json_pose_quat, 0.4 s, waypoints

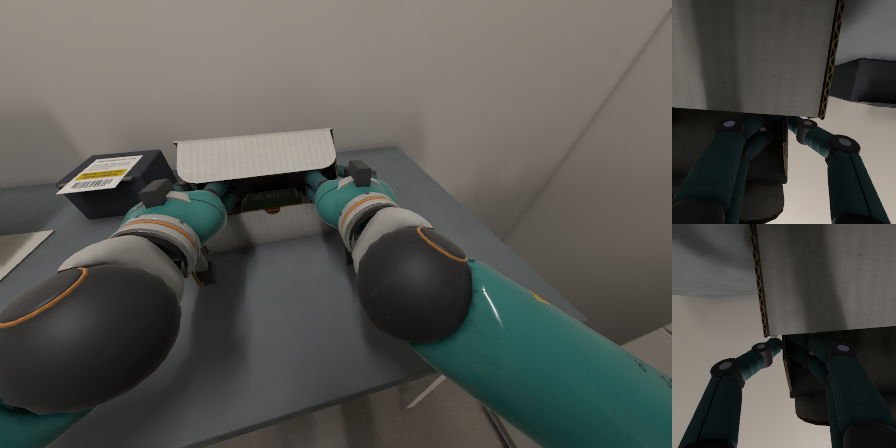R 490 -92 852, 98 -2 -18, 2 100 4, 4, tips 0 -10 145, 12 11 147, -12 11 146. L 503 97 853, 98 1 -18, -2 100 -3, 0, tips 0 10 144, 12 -5 145, -12 -4 145. Base. Head -14 42. Camera 189 -20 1023, 72 -18 -67, -24 -97 0
{"right": {"position": [0.490, -0.092, 0.852], "rotation": [0.639, 0.022, 0.769, 0.008], "gripper": 0.004, "thumb": [0.000, -0.010, 0.145], "index": [0.012, 0.011, 0.147], "middle": [-0.012, 0.011, 0.146]}, "left": {"position": [0.503, 0.097, 0.853], "rotation": [0.641, -0.016, 0.767, -0.006], "gripper": 0.000, "thumb": [0.000, 0.010, 0.144], "index": [0.012, -0.005, 0.145], "middle": [-0.012, -0.004, 0.145]}, "base": [0.000, 0.000, 0.000], "head": [-0.243, 0.732]}

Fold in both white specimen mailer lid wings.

{"right": {"position": [0.428, -0.106, 0.865], "rotation": [0.611, 0.025, 0.790, 0.044], "gripper": 0.064, "thumb": [0.000, -0.044, 0.145], "index": [0.012, 0.043, 0.147], "middle": [-0.012, 0.046, 0.147]}, "left": {"position": [0.503, 0.097, 0.850], "rotation": [0.638, -0.015, 0.770, -0.004], "thumb": [0.000, -0.001, 0.139], "index": [0.012, 0.006, 0.139], "middle": [-0.012, 0.003, 0.141]}, "head": [-0.242, 0.732]}
